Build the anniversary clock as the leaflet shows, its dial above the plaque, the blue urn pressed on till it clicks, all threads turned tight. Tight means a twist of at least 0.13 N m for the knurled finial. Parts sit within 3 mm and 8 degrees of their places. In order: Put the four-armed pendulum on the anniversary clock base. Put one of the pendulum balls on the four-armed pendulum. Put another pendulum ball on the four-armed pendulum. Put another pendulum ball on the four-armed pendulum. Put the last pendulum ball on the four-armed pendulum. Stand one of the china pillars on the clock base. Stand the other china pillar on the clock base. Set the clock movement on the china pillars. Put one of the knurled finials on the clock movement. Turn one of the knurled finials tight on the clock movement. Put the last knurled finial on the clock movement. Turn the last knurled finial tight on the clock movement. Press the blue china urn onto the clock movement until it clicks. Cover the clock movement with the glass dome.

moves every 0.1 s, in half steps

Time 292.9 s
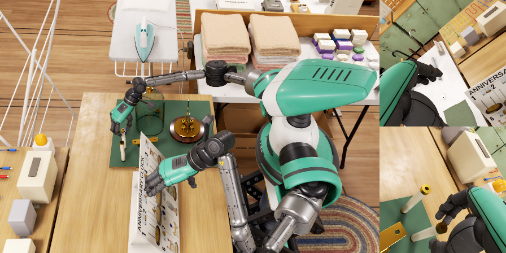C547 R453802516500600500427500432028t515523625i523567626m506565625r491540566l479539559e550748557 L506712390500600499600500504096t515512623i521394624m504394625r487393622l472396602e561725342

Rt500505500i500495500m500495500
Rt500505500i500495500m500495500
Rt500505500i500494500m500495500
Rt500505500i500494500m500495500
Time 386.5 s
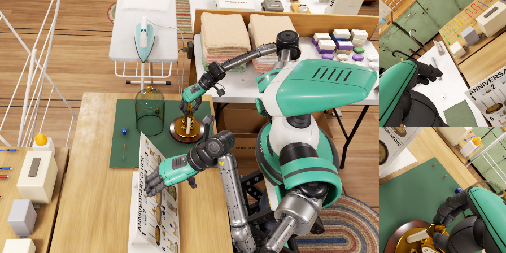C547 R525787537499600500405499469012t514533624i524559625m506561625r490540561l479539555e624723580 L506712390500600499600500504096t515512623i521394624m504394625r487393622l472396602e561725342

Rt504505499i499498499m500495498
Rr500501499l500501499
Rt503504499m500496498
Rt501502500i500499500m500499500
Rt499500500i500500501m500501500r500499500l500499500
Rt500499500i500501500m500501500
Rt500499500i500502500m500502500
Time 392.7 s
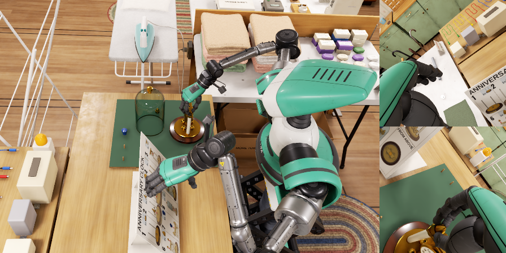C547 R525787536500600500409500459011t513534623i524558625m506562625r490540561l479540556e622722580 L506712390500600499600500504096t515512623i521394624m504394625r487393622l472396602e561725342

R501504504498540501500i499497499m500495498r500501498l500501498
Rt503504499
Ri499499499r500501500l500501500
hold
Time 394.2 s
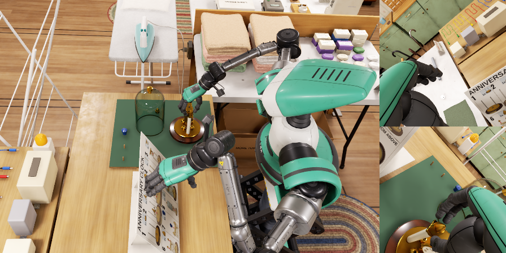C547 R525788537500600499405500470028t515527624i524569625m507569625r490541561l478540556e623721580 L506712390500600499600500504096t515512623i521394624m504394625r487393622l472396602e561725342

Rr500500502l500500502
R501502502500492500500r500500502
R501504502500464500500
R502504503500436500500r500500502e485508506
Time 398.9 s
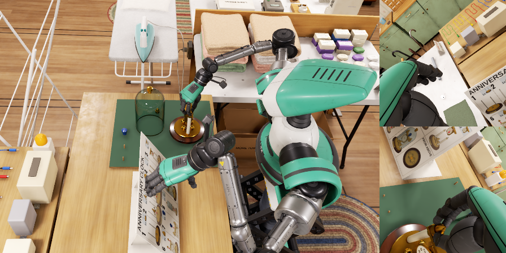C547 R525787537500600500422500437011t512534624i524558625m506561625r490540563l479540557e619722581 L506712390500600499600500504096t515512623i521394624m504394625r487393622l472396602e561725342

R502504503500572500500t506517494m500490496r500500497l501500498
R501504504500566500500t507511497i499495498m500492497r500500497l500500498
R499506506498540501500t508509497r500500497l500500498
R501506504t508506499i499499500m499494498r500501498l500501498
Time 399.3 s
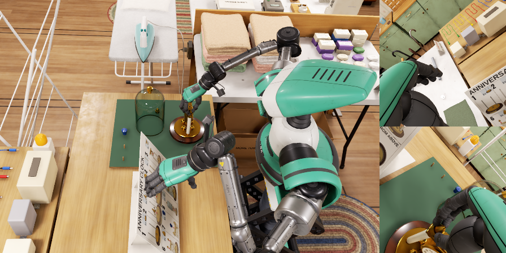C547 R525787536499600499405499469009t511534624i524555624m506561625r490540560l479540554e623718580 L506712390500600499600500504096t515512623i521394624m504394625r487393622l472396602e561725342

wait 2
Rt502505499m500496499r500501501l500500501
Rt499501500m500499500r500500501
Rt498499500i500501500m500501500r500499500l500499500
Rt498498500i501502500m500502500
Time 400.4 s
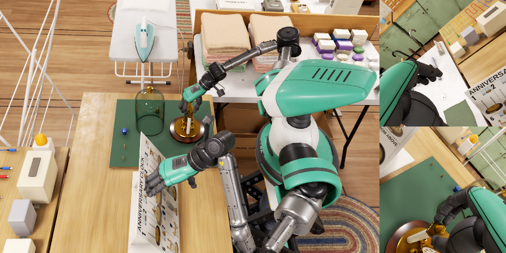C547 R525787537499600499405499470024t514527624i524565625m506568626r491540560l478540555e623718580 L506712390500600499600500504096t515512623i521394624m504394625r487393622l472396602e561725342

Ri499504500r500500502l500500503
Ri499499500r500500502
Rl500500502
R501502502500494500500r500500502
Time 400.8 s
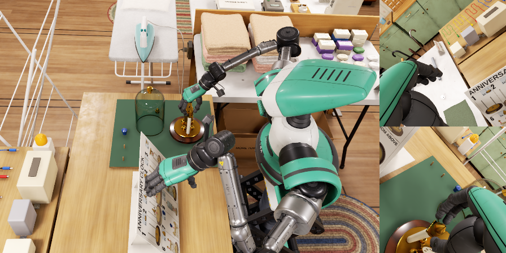C547 R525788537500600500405500470028t514526625i524568625m506568626r491540563l478540558e623718580 L506712390500600499600500504096t515512623i521394624m504394625r487393622l472396602e561725342

R502502503502466499500r500500502e498508504
R502504503502438499500l501500501
R500502503498422501500t501505500i500497501m500495500r499500502
R500504503498414501500t500506500i500496501m500494500
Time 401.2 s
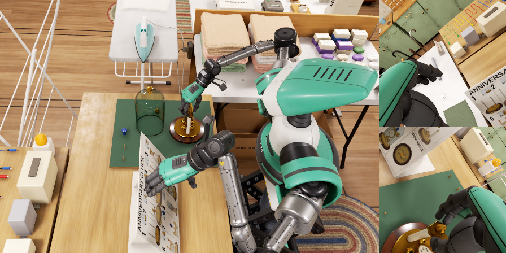C547 R525788537500600500419501442027t515526625i524568625m506568626r491540565l479540559e619721581 L506711390500600499600500504096t515512623i521394624m504394625r487393622l472396602e562724342

R500500500498416501500i500495500m500494500
R500500500498446501500t500505500i500493500m500494500
R501502502500480500500t500500499i500493499m500500499
R503502500500496500500t500501499i500494499
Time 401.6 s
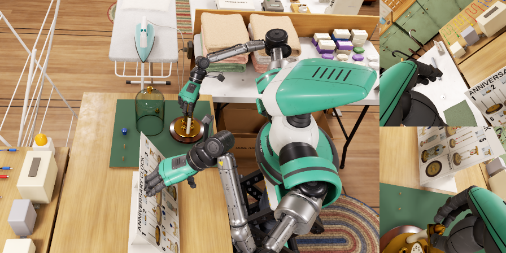C547 R525787537500600500455500411016t515531625i524560626m506562626r490540566l479540559e612723583 L506712390500600499600500504096t515512623i521394624m504394625r487393622l472396602e562724342

R503502500500504500500t500503499i500498499m500497499
R502502503500530500500t500510498i499497499m500494499r500501499
R501504504500556500500t501515496i499495498m500492498r500500497l500500497e541490493
R502504503500570500500t501513497
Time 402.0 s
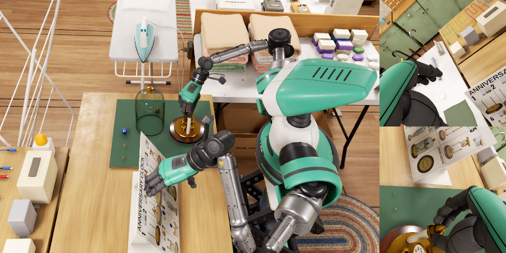C547 R525787537500600500437500422013t514532624i524558625m506561626r490540565l479540559e616722582 L506712390500600499600500504096t515512623i521394624m504394625r487393622l472396602e562724342

R502504503500572500500t502513497m500492497r500500497l501500497
R502504503500572500500t505514496i499495499m500491496r500500497l501501498e529482492
R501504504500566500500t507515495i499495498m499489495l501501498
R501504504501542502500r500500497l500500498
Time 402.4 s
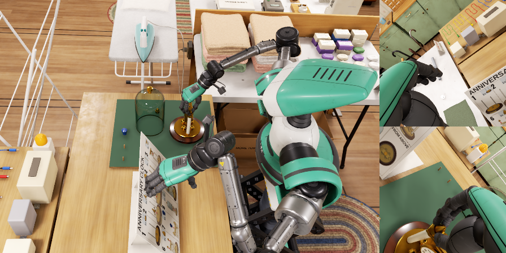C547 R525787536500600500409500458010t511534624i524556625m507562626r490540561l479540556e622718580 L506711390500600499600500504096t515512623i521394624m504394625r487393622l472396602e562724342

R501506504500516500500t508509498i499499500m499492497r500501497l500500498
Rt508506499i499501501m500494498r500501498
Rt508508498m500493497r500502499
Rt505507498i500501500m500495498r500501500
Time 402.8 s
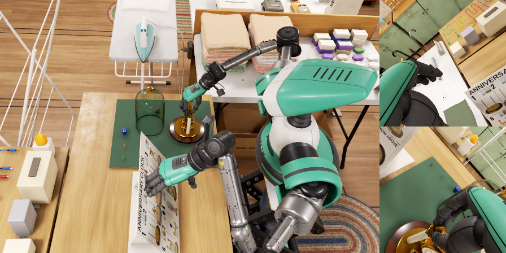C547 R525787536500600499405499470009t516534624i523555624m506560625r490541559l478540553e622718580 L506712390500600499600500504096t515512623i521394624m504394625r487393622l472396602e562724342

Rt498502499i501500500m500498499r500500501
Rt495499500m500501500r500499500
Rt496499500i500502500m500502500r500499500
Rt497498500i500503500m500502500
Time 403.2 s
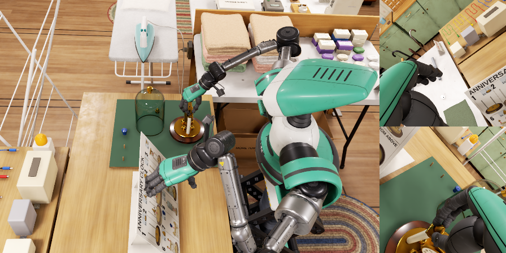C547 R525787536500600499405499470010t515533624i524555624m506561625r490541559l478540553e622718580 L506712390500600499600500504096t515512623i521394624m504394625r487393622l472396602e562724342

Rt498498499i500504500m500503500
Rt499494500i501509501m500506500r500500501l500500501
R501506504500500500500t500493500i501514502m500508500r500500503
Rt501495500i500515502m500505500r500500504l500500502
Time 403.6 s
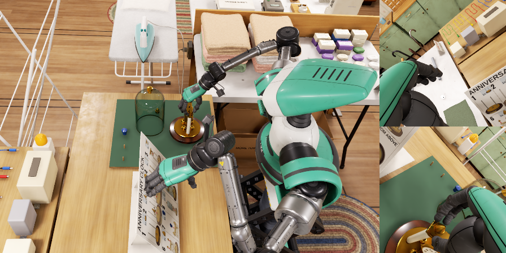C547 R525787537500600499405500470026t513527624i524566625m506568625r490540561l478540554e622718580 L506712390500600499600500504096t515512623i521394624m504394625r487393622l472396602e562724342

Rt502498500i499507501m500501500r500500504
Ri499501500r500500504l500500502
Ri500497500r500500502
Ri500498500r500500502l500500502
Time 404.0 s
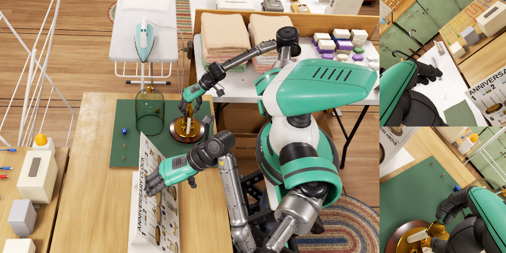C547 R525787537500600500405500470028t514526624i524569625m506568625r490540565l478540556e622718580 L506712390500600499600500504096t515512623i521394624m504394625r487393622l472396602e562724342

hold
R502502503l500500502
Rl501499502
Rl501499502
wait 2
R501504502
hold
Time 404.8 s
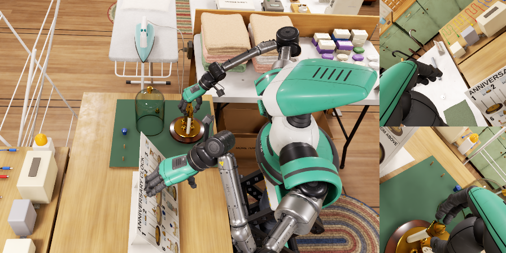C547 R525788537500600500405500470028t515526624i524568625m506568625r490540566l479539559e622718580 L506712390500600499600500504096t515512623i521394624m504394625r487393622l472396602e562724342

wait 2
R501504502t501502500i500498500m500499500
R501506502500494500500t501506499i500496499m500497499r500500498l500500498
R502506503500470500500t500500501i500499500m501500500r500500501l500499500
R502504503500442500500t500498500i500501500r500500501l500500501
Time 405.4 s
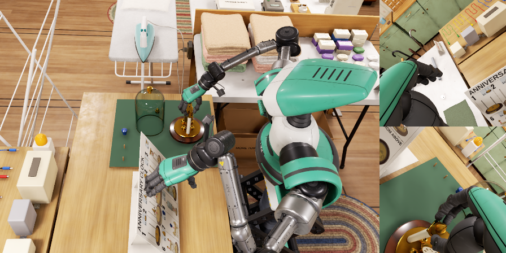C547 R525788537500600500408500461022t515529624i524566625m506566624r490540565l479539558e622718580 L506712390500600499600500504096t515512623i521394624m504394625r487393622l472396602e562724342

R500502503500428500500t500500501i500498501m500498501l500500501
R500500503500416500500t500505500i500496500m500496500
R500500500498410501500t500505500i500495500m500495500
R500500500498438501500t500505500i500494500m500495500
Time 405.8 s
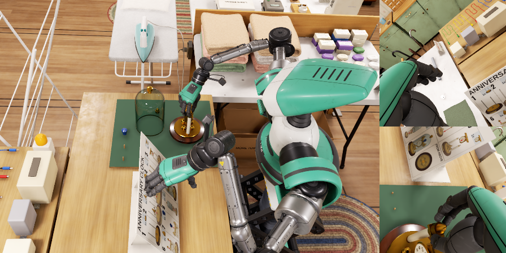C547 R525788537500600500446500416018t515530624i524563625m506564625r490540566l479539560e614722582 L506712390500600499600500504096t515512623i521394624m504394625r487393622l472396602e562724342

R501502502498476501500t499500500i500495500m500495500
Rt499500500i500494500m500498500
Rt499505499i500498499
Rt500512497i499496498m500496498r500500498l500500498
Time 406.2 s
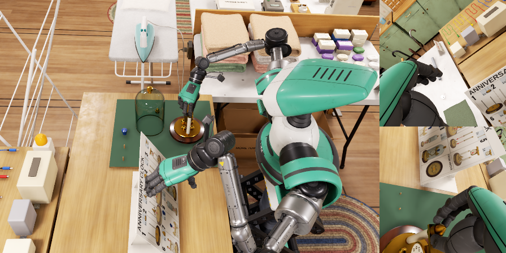C547 R525788537500600499455499411016t515529625i524559626m507561626r490540566l479539560e612722583 L506712390500600499600500504096t515512623i521394624m504394625r487393622l472396602e562724342

R502504503500502500500t501519494i499494497m499493497r500500497
R501504502500526500500t501519493i498492497m499492496l501500497e523500498
R501502502500554500500t501518494m499491496r500500497
R502502503500568500500r500500497l501501497
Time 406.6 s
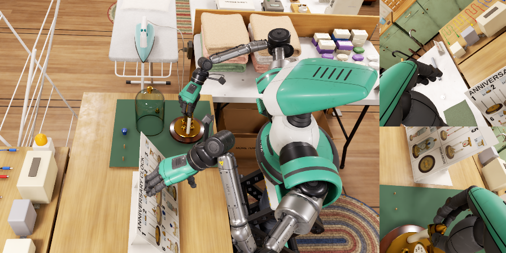C547 R525788537500600499438500421013t514532624i524559625m506562625r490540563l479539557e616722582 L506711390500600499600500504096t515512623i521394624m504394625r487393622l472396602e562724342

R502502503500572500500t503517495
R500502503500572500500t505511497i499495499m500492497r500500497l500500498
R500502503500568500500t508513496i499495498m500491496r500500497l500500498e514488492
R501500504501546502500t510515495i499495498m500490496l500500498
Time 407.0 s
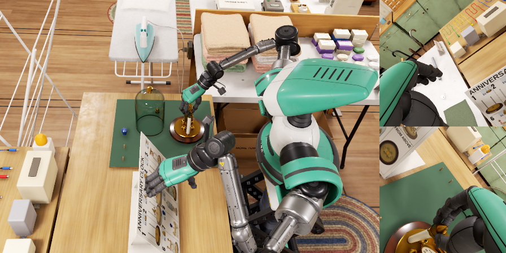C547 R525788536500600500408500462012t510533624i524557625m506562625r491540560l479540554e621717580 L506712390500600499600500504096t515512623i521394624m504394625r487393622l472396602e562724342

Rt511517495i498494498m500489496r499501497l500501498
R499502506500506500500l500501498
Rt511517495m499488495
Rt512517495r500501499l500501499
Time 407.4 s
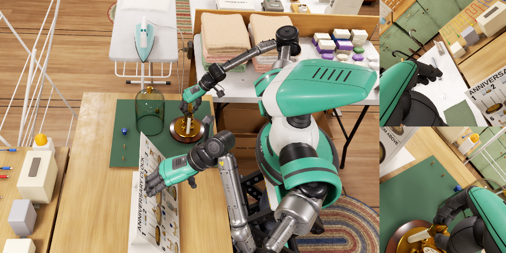C547 R525788536500600500405500470012t510533624i524557625m507562626r490541557l479541552e622717580 L506711390500600499600500504096t515512623i521394624m504394625r487393622l472396602e561725342

Rt510514496i498495498m499491496
Rt504505499i499498499m500496499
Rt499500500i500501500m501500500r500499500l500499500
Rt500499500m501501500
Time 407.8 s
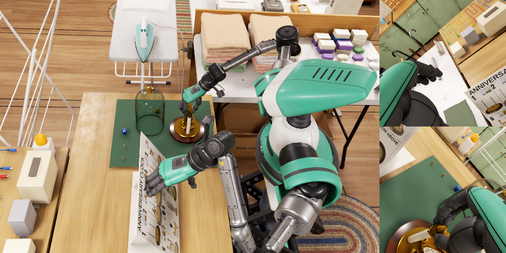C547 R525788536500600500405500470013t510533624i524558625m506563626r490541556l478542551e622717580 L506712390500600499600500504096t515512623i521394624m504394625r487393622l472396602e561725342

Rt500498500i500502500m500502500
Rt501498500i500502500m500502500
Rt501495500i500507500m500505500r500500501l501500501
Rt503495500i500509500m500505499r500500504
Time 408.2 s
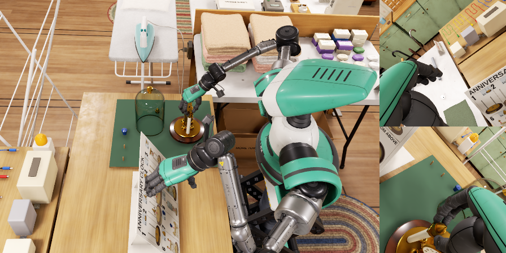C547 R525788537500600500405500470018t510530624i524561625m507565626r490540557l478541551e622717580 L506712390500600499600500504096t515512623i521394624m504394625r487393622l472396602e561725342

R502502503t504496500i499509500m500503499r500500507l501499505
Ri499504500l500499504
Rm499499500r500500503
Rt501499500i500499500r500500502l500500502
Ri500499500r500500502
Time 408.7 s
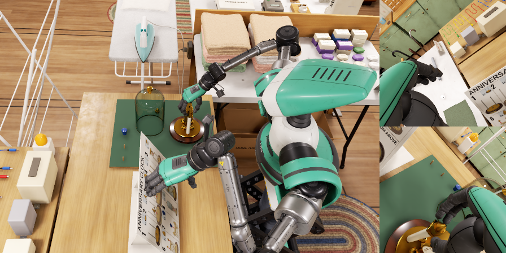C547 R525788537500600500405500470028t514526624i523569625m506569625r490540563l478540556e622717580 L506712390500600499600500504096t515512623i521394624m504394625r487393622l472396602e561725342

Rl500500502
Rt501500500r500500502l500500502
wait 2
R504478502l501500501
R508452504t500497500i500503500m500503500
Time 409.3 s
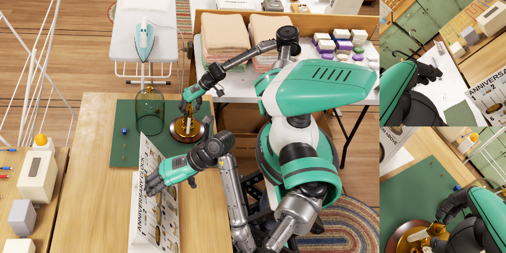C547 R525786537500600500404500470028t515525624i524569625m506568625r490540566l478539559e623717580 L506712390500600499600500504096t515512623i521394624m504394625r487393622l472396602e561725342

R510442515
R510446527498502501500
R500466559497506500500e526502492
R487488585497510500500e512508496
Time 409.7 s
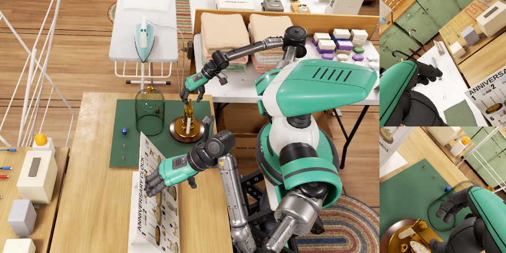C547 R526775543500600499404500472034t515522624i524571625m506571625r490540566l479539559e629716577 L506712390500600499600500504096t515512623i521394624m504394625r487393622l472396602e561724342

R472512598497514500500
R458530600497516500500
R447544594497518500500
R438552583499518498500
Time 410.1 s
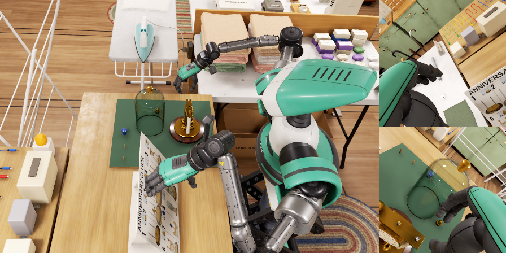C547 R517780564500600497401500484034t515522624i524571625m506571625r490540566l479539559e623718580 L506712390500600499600500504096t515512623i521394624m504394625r487393622l472396602e561725342

R434562569500520500500
R431570558498520501500
R430580547498518501500
R429586535498518501500
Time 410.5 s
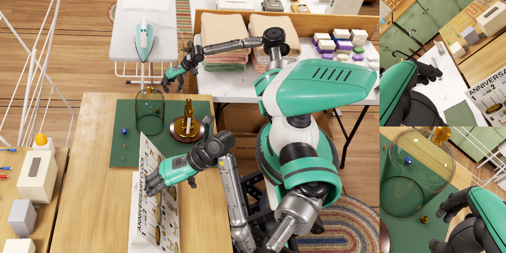C547 R502794576501600495400500497034t515522624i524571625m506571625r490540566l479539559e607723583 L506712390500600499600500504096t515512623i521394624m504394625r487393622l472396602e562725342

R433590523498516501500
R442590514500514503500
R460578506501510502500
R478560501501506502500
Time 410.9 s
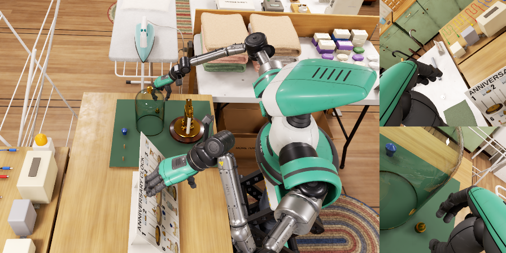C547 R489812580500600493400501507034t515522624i524571625m506571625r490540566l479539559e591730582 L506712390500600499600500504096t515512623i521394624m504394625r487393622l472396602e562725342

R493534500
hold
hold
hold
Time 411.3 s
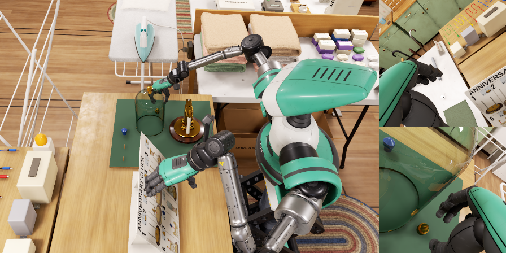C547 R488816579499600494400500509034t515522624i524571625m506571625r490540566l479539559e589731582 L506712390500600499600500504096t515512623i521394624m504394625r487393622l472396602e561725342

R495522493
R489540488
R491548487
R496546491t500503500i500498500m500497500
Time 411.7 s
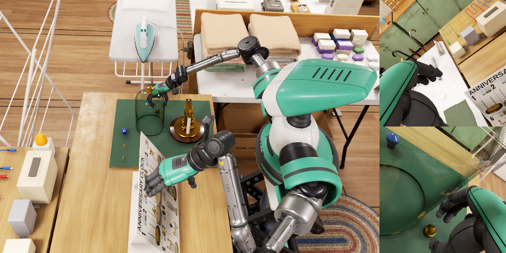C547 R487821578499600494400500508034t515522624i524571625m506571625r490540566l479539559e586734581 L506712390500600499600500504096t515512623i521394624m504394625r487393622l472396602e562725342

R499538496t500505500i500496500m500495500
R502526499i500496500
R501514502t500504500i500496500m500495500
R501506502t500503500i500496500m500495500
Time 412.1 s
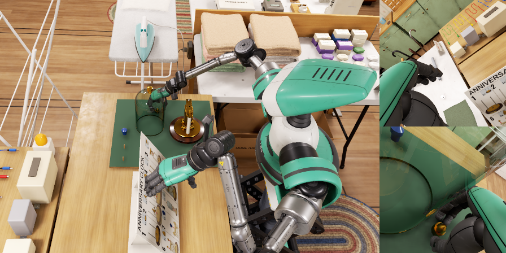C547 R486828576499600494400500509025t515527624i524567625m506566625r490540566l479539559e583736580 L506712390500600499600500504096t515512623i521394624m504394625r487393622l472396602e561725342

Rt500503500i500496500m500495500
Rt500503500i500495500m500495500
Rt500504500i500495500m500495500
Rt500499500i500495500m501500500
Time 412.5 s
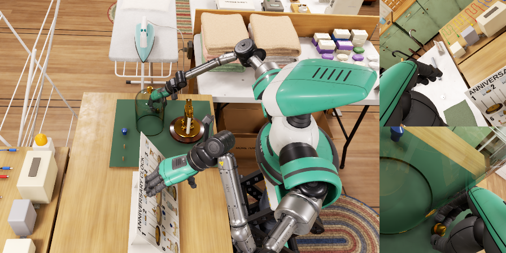C547 R486828576499600494400500509017t515529624i524562625m506561626r490540566l479539559e583736580 L506712390500600499600500504096t515512623i521394624m504394625r487393622l472396602e561725342

Ri500495500
Ri500495500m500501499
Ri500495500
Rt500504499i500499499m500498499
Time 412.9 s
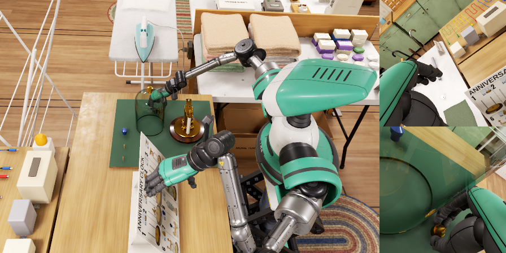C547 R486828576499600494400500509017t515528624i524557626m506562625r490540566l479539559e583736580 L506712390500600499600500504096t515512623i521394624m504394625r487393622l472396602e561725342

Rt501509498i499499499m500496499r500501498l500500499
Rr500500497l500500497
R501498502i499497499
R501478502t501508498i499496498m500496498r500500497
